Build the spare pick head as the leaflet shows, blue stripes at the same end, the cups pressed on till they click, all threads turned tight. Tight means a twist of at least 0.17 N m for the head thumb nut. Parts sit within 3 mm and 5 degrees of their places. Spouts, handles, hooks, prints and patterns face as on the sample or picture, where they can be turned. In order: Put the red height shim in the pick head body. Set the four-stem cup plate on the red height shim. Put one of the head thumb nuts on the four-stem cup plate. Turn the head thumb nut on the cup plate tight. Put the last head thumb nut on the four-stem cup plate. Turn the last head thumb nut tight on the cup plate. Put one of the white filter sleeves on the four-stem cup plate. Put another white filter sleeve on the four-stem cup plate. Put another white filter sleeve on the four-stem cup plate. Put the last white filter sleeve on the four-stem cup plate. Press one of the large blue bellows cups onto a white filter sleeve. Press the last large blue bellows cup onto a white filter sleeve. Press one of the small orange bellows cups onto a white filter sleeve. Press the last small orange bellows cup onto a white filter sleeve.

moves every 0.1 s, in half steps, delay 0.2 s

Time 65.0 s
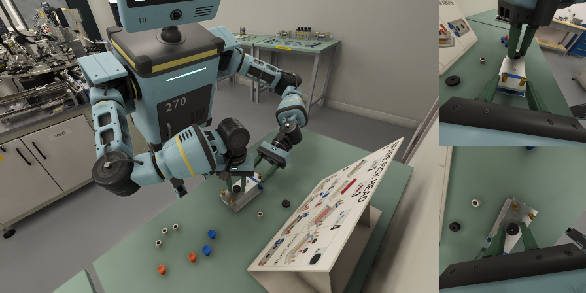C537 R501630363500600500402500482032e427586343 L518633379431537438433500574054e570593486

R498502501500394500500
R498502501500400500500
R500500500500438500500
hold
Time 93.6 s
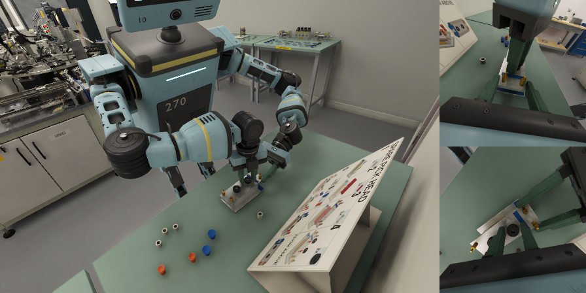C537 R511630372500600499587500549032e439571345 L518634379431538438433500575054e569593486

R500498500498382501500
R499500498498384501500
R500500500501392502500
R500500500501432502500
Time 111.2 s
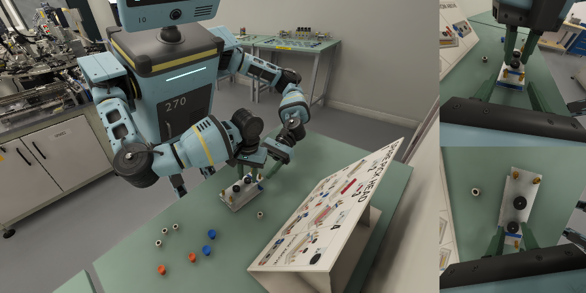C537 R511628372500600499408500540034e438585349 L522631383430537439434500575064e571592491

hold
R500498500500500500494
R500486497 L501490502
R501476492500496500500 L504478505
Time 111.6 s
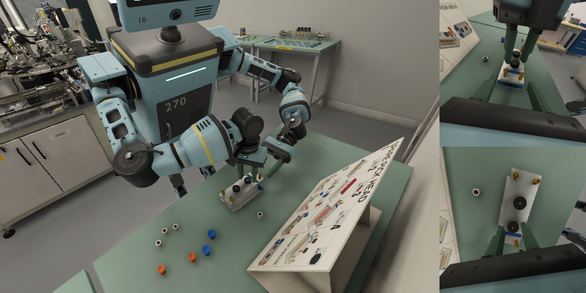C537 R511627372500600499408500540033e438585349 L522631383430537439434500575064e571592491

R504478480493478501500e504460489 L515464514502496499500
R506486468484458503500e508450488 L528460526503492497500
R507494465477436504500e506460492 L543462540505488496500
R508504467473422502500 L555468551506484495500
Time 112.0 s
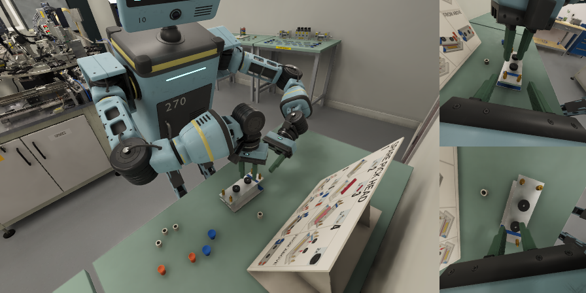C537 R512623367500600494403501524028e439578347 L526624386433539437432500573064e573586495

R511506467472416498500 L559472555506482495500
R509508468471416494500 L560480557506482495500
R508508469473414487500 L563484557506482495500
R506510473476414484500 L560484554506482495500
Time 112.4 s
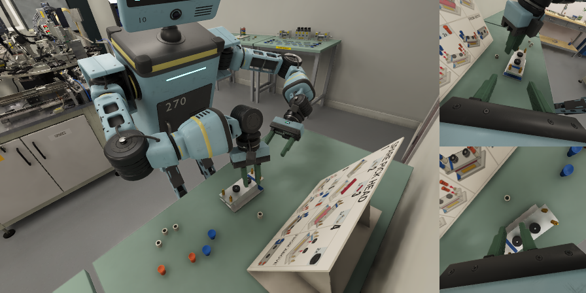C537 R514624360510596475407501464028e437573344 L538618398443544431423500563064e575578511

R506512473479416482500 L548486546507486496500
R505514475480416477500 L536490535506490498500
R505514475486414475500 L524496521503494497500
R503514476490416474500 L514498509502496499500
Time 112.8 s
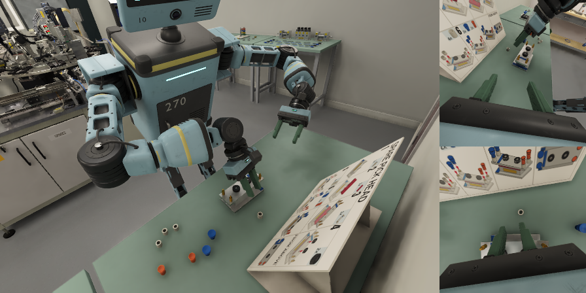C537 R515627354541588475448500415028e421574338 L549615408453549427416500554064e574572523

R503510479495430476500 L505498503
R501510483499444480500
R501508486501450483500
R500508484501454483500
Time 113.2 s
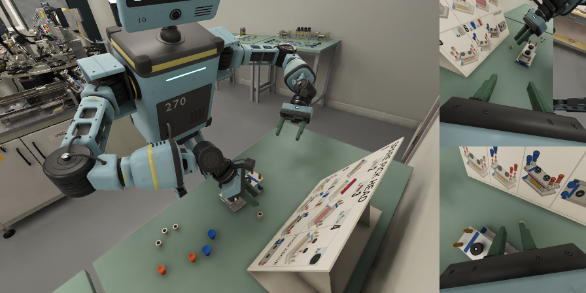C537 R516629349563578499499500400028e406576336 L551615410454550427415500553064e573571525

R500506484502458485500
R499506487502460487500
R501506489502462487500
R501506489505460488500e507552515
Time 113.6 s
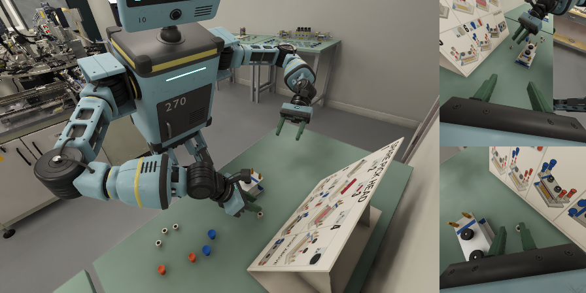C537 R516631346567571522531500405028e403578336 L551615409454550427415500553064e573571525

R499508487507456486500e521560521 Le502492499
R498508486507458486500e533546519
R499504490505470490500
R500504497503482495500
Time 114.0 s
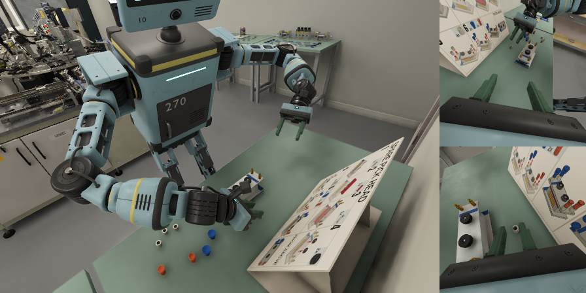C537 R516632343564562545558500419028e407588340 L551614409454550426415500553064e573570525

hold
R499500498500498500500
hold
hold
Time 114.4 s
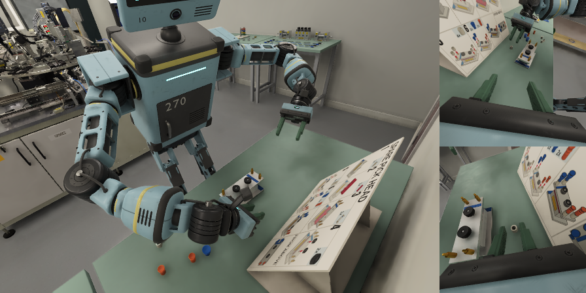C537 R515633343561560552565500424028e410590341 L551615410454550427415500553064e573570525

hold
R508512506
R516524512
R516532515
R512528511
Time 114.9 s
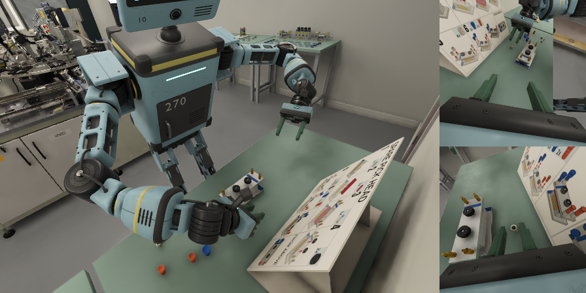C537 R517634343561560552565500424028e412591341 L551615410454550427415500553064e573570525

R508520506 L500500500
R505510503
R501504502
hold
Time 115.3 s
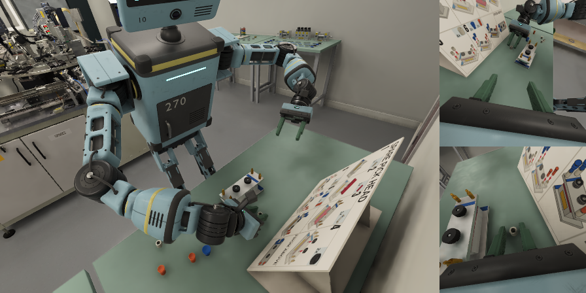C537 R519640345561560552565500424028e414593343 L551615409454550427415500553064e573570525

hold
R500500500500500500484
hold
hold
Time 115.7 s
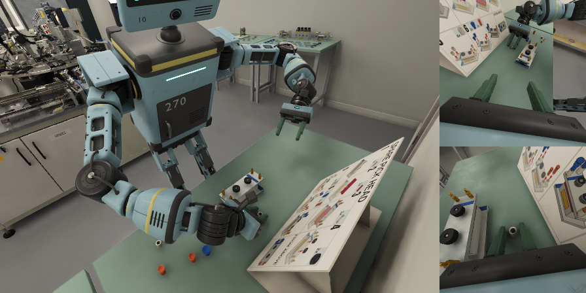C537 R519640346561560552565500424026e414593343 L551615410454550427415500553064e573570525

hold
hold
R500500500500500500496
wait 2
R501490502
R500476506
R496462514
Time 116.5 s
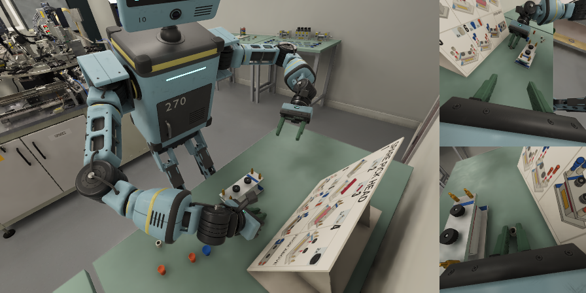C537 R519640346561560552565500424015e414593343 L551615410454550427415500553064e573570525

R494454527
R494452545
R492454558
R491456566
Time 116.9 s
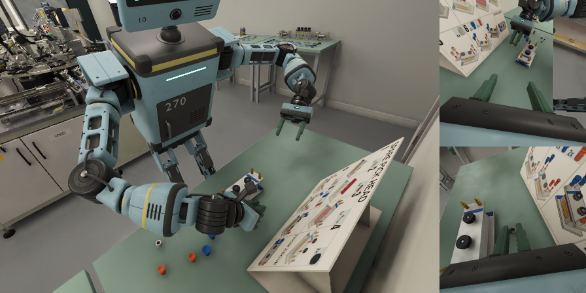C537 R518631350561560551565499424015e409589340 L551615409454550427415500553064e573570525

R490458567
R489470557
R493478543
R497486527
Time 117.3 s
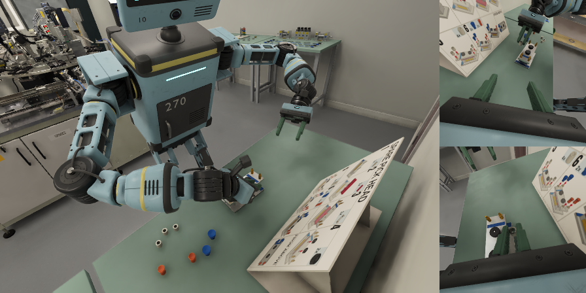C537 R516622364561561551565499424015e405585338 L551615410454550427415500553064e573570525

R499494514
R500498506
hold
hold
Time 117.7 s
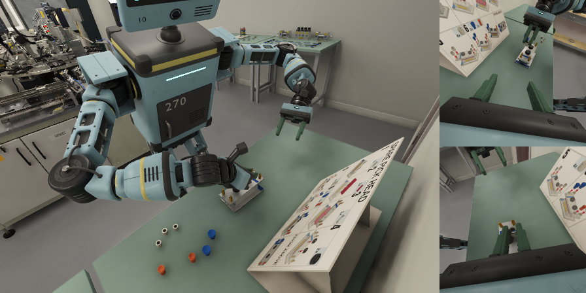C537 R516619369561560551565500424015e405584338 L551615410454550427415500553064e573570525

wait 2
R507500505
R516500512e516494500
R528500523
R533500529
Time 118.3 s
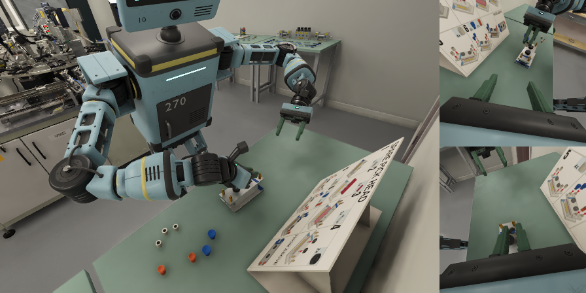C537 R517619371561560551565500424015e407584338 L551615409454550427415500553064e573570525

R527506525
R516510512
R507510505
R501510502
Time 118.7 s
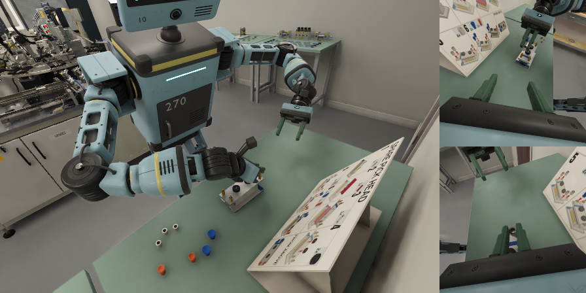C537 R523620375561561551565500424015e413584339 L551615410454550427415500553064e573570525

R500510500
R500512500
R500514500
R500518500
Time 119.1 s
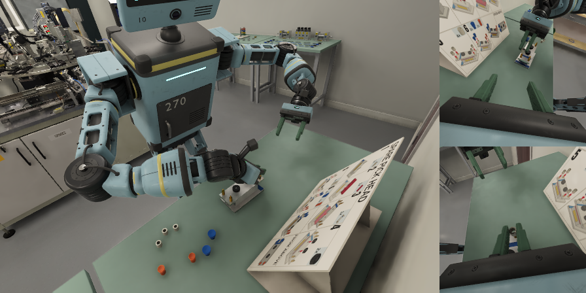C537 R523623376561560551565499424015e413586340 L551615410454550427415500553064e573570525

R500520500
R500520500
R500516500
R500512500
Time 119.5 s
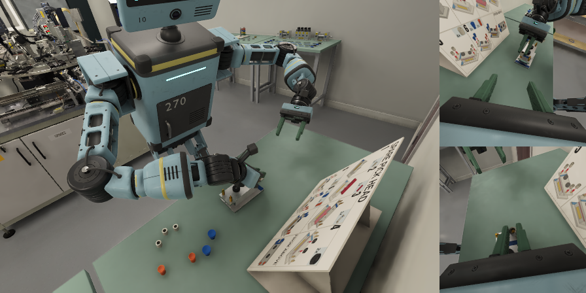C537 R523627376561560551565500424015e413588340 L551615410454550427415500553064e573570525

hold
hold
hold
R500500500500500500511
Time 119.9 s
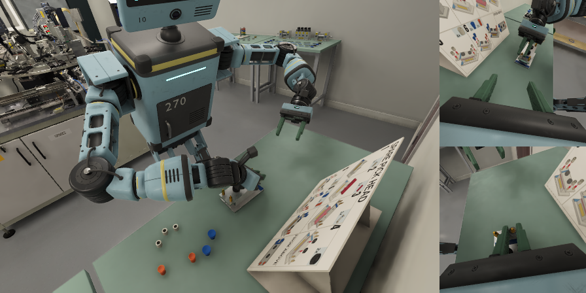C537 R523629376561560551565500424015e413589341 L551615410454550427415500553064e573570525

hold
hold
hold
hold
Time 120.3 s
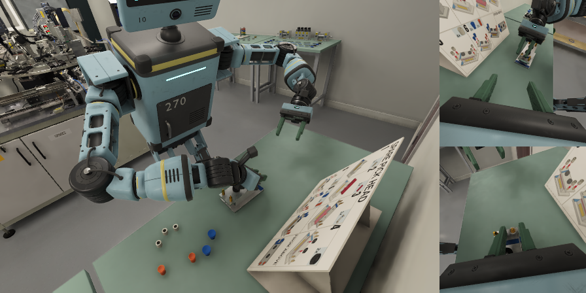C537 R523629376561560551565500424026e413589341 L551615410454550427415500553064e573570525

hold
R499486498
R492472497
R471466485500508500500
R448468474498516501500
R429476464498522501500
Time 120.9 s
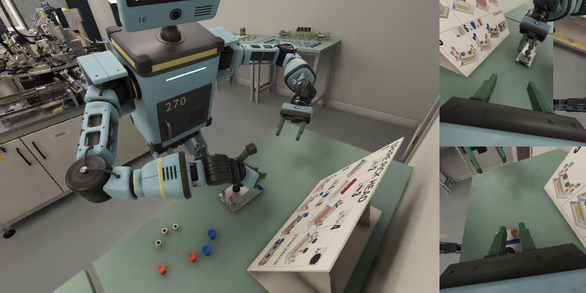C537 R521624374562561550563500422026e409586339 L551615410454550427415500553064e573570525

R415488457498528501500e397466489
R408498455498530504500
R410500454498530504500
R410504454500532503500
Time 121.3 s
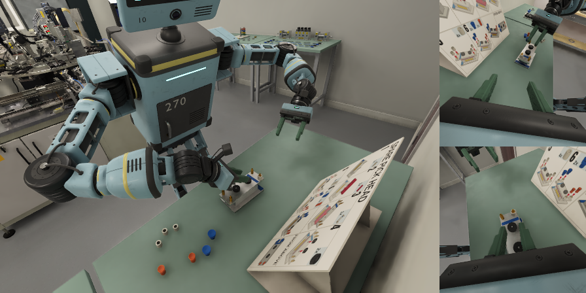C537 R503621365570562535546499411026e388579337 L551615409454550427415500553064e573570525

R408508453500532503500
R408510453500530503500
R408514453498530504500
R410520454500530506500
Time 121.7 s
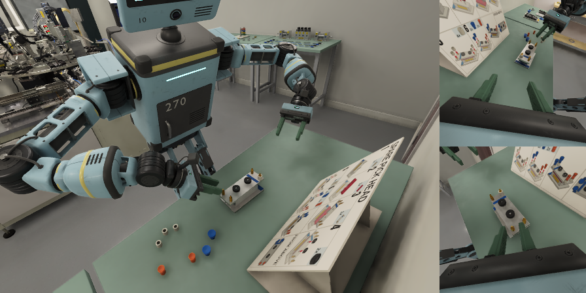C537 R482622355575564517523499403026e365574342 L551615410454550427415500553064e573570525

R411526456500530503500
R411532456500532503500
R414534456501532504500
R429528464501526504500
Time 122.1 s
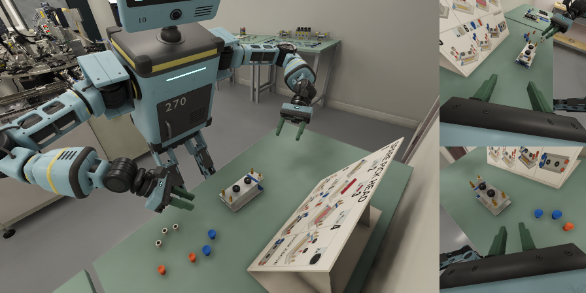C537 R462628345575566499500499400026e348568352 L551615410454550427415500553064e573570525

R447522472500518503500
R469514482498512501500
R482510489
R493504495500502500500
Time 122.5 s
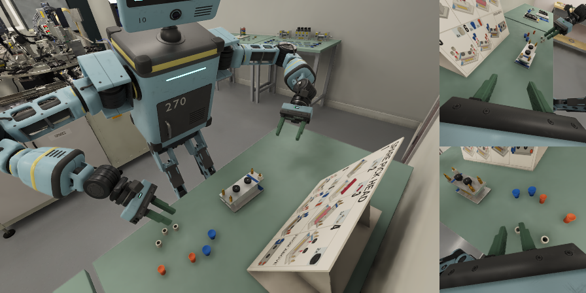C537 R450632338573567488484499401026e341563358 L551615410454550427415500553064e573570525

hold
hold
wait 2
R511512498
R520524496
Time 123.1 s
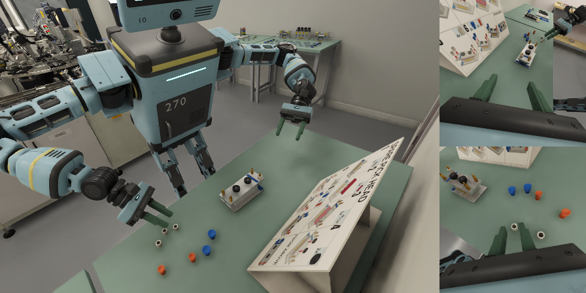C537 R449633338573567487483499401026e340563358 L551615410454550427415500553064e573570525

R522530494
R517530496
R511522498
R504510499
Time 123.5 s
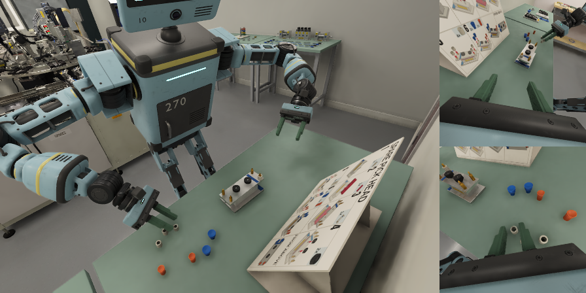C537 R453638337573567487483499401026e345568354 L551615409454550427415500553064e573570525

hold
R500502500
hold
hold
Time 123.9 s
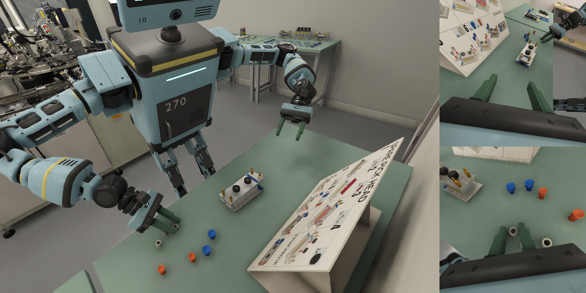C537 R454640337573567487483499401026e345569354 L551615410454550427415500553064e573570525

R500498500501500502486
hold
R500500500
hold
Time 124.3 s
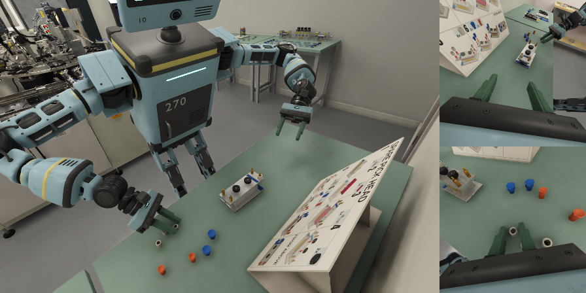C537 R454640337572568487483499401018e345569354 L551615410454550427415500553064e573570525

hold
R500502500500500500496
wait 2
R501488502
R507474505
R523460517
R539456532500498500500e518502487
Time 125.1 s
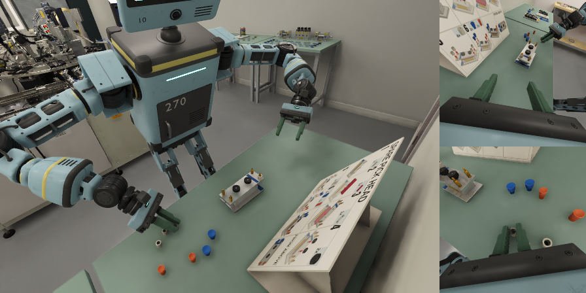C537 R454638337572568487483499401015e345568354 L551615409454550427415500553064e573570525

R558460548500494500500e534512475
R571470557500492500500e550526467
R575478562500492500500e562536465
R578480562499492498500e573540465
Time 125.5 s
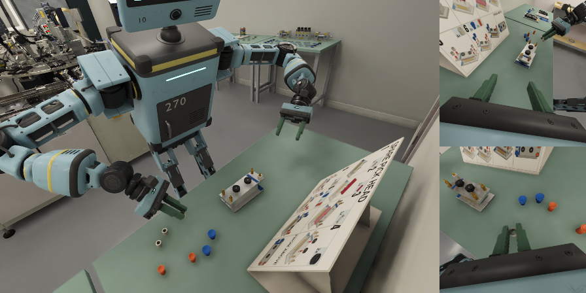C537 R464630345573568489486499401015e352571349 L551615410454550427415500553064e573570525

R579480564500494500500e583544467
R578482565500494500500e588540471
R578484565500492500500e595536475
R576484563500492500500e599534480
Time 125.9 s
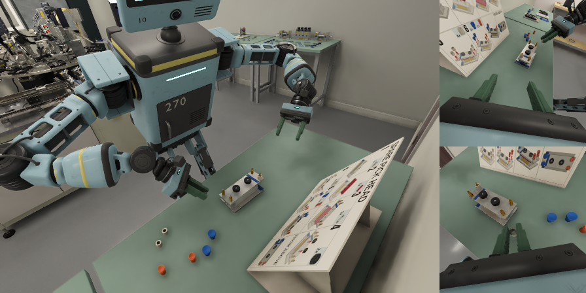C537 R484625361573568493492499400015e370580342 L551615409454550427415500553064e573570525

R576482563502492499500e603532487
R575482562502494499500e603526493
R563484551500494500500
R545490540
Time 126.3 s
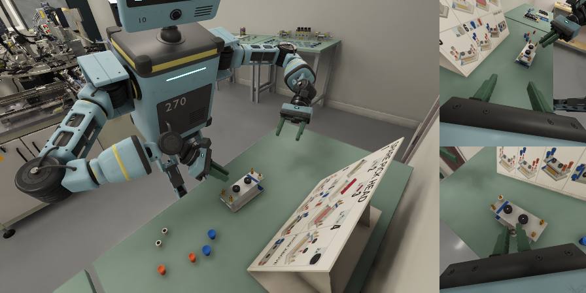C537 R499622373573568498497500400015e392587339 L551615409454550427415500553064e573570525

R528494523500498500500
R513496512
R507498505
hold
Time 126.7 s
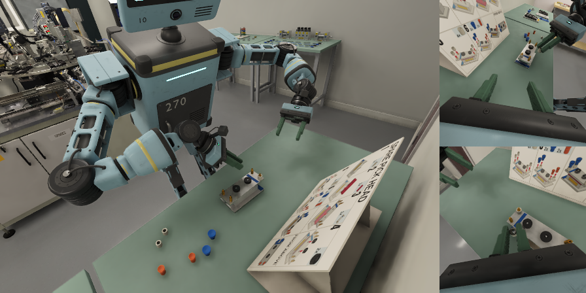C537 R508620381573568499500499400015e403589339 L551615410454550427415500553064e573570525

hold
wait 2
R508500501
R520500501
R535500501
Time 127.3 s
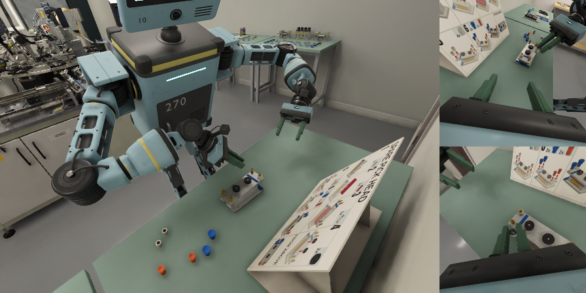C537 R508620381573568499500499400015e404589340 L551615410454550427415500553064e573570525

R545502500
R537506503
R521508503e520500504
R508510501
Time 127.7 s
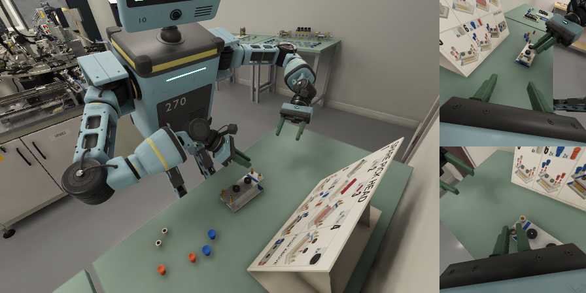C537 R517620381573568499500499400015e411590341 L551615410454550427415500553064e573570525

R503510497
R500512500
R500510500
R500514500
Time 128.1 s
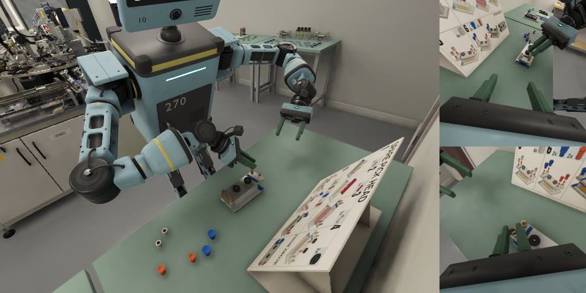C537 R518622381573568499500500400015e412590341 L551615409454550427415500553064e573570525

R500518500
R498520501
R500520500
R500516500
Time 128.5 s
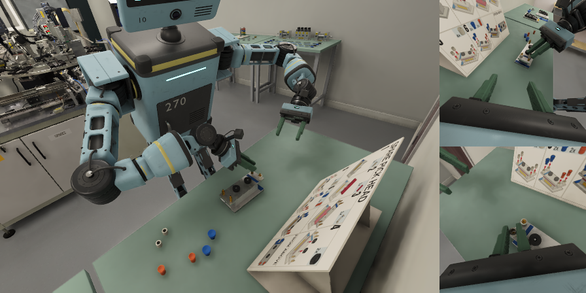C537 R518625381573568499500500400015e411593342 L551615410454550427415500553064e573570525

R500512500
hold
R500502500
hold
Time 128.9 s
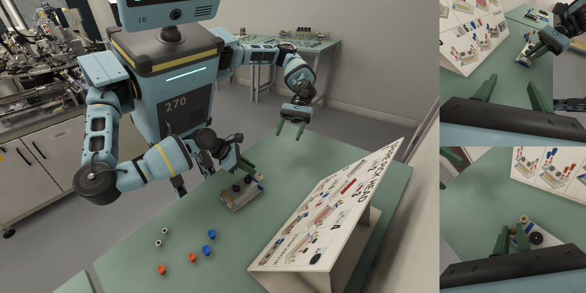C537 R518629381573568499500500400015e411594343 L551615410454550427415500553064e573570525

hold
R500500500500500500510
hold
hold
hold
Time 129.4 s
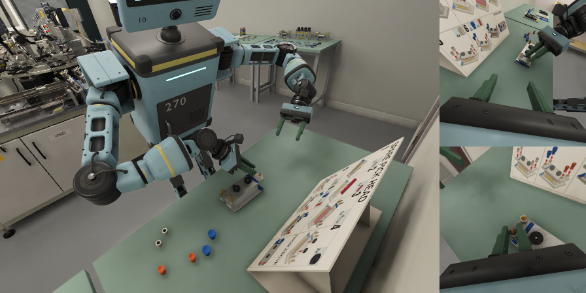C537 R518629381573568499500499400025e411594343 L551615410454550427415500553064e573570525

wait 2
R497488500
R492474497
R474466483500502500500e476472484
R455466470500504500500e452468481
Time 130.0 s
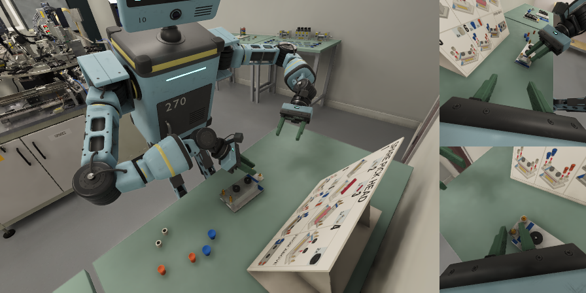C537 R517626381573568499500499400025e410593342 L551615410454550427415500553064e573570525

R435476459500506500500e426472485
R421488452500508500500e406476489
R416498449500508500500e397476497
R416502449500508500500e395474504
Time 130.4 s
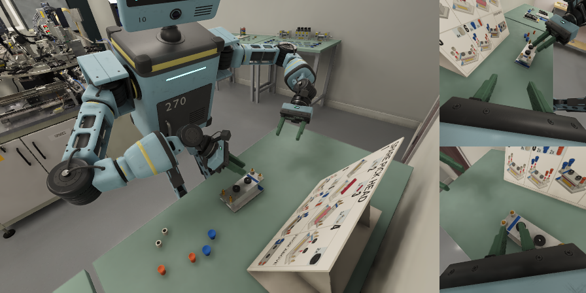C537 R504621373573568496495499400025e395587339 L551615409454550427415500553064e573570525

R417502450500508500500e396468511
R417504450500508500500e397464518
R416506449500508500500
R416510449501508502500
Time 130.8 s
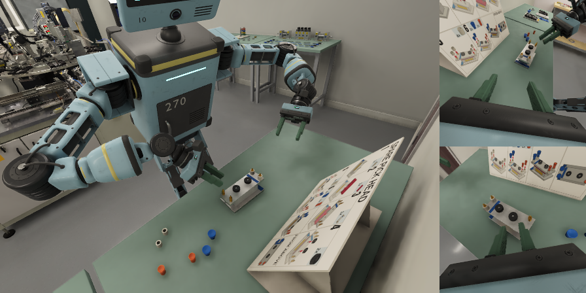C537 R485621361573567491489499401025e372580341 L551615409454550427415500553064e573570525

R417512448500508500500
R418518449500508500500
R417522450500508500500
R418524449498508501500
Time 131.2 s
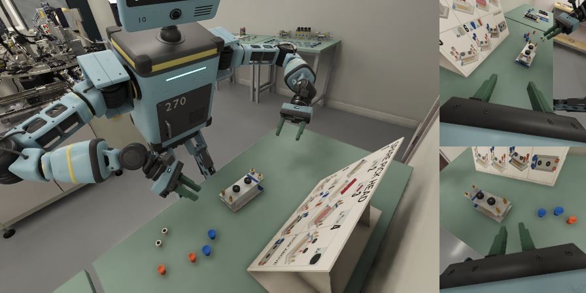C537 R467624350573568487483499401025e351571350 L551615410454550427415500553064e573570525

R420528451498508501500
R422530454500508500500
R436528460500506500500
R452522470500504500500
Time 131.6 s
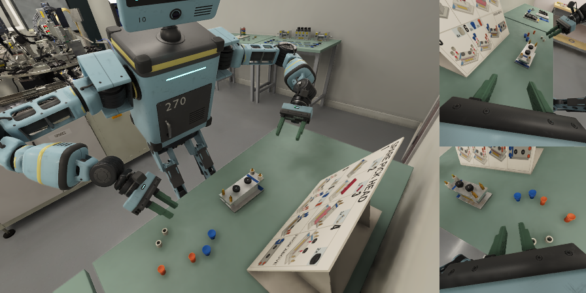C537 R449630339572568482477499403025e339562359 L551615410454550427415500553064e573570525

R470512481
R484506490500502500500
hold
R499502498
